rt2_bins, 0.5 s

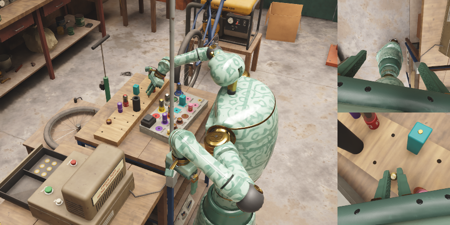R 598 -363 70, 43 34 -83, 62 -79 -1, 15. L 153 451 334, 0 -1 -100, 90 -43 0, 110. Base. Camera -83 1302 1390, 24 -73 -64, -95 -31 0

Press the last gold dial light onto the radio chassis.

0 66 120 173 128 129 134 255 128 128 128 128 128 128 0 128 128 128
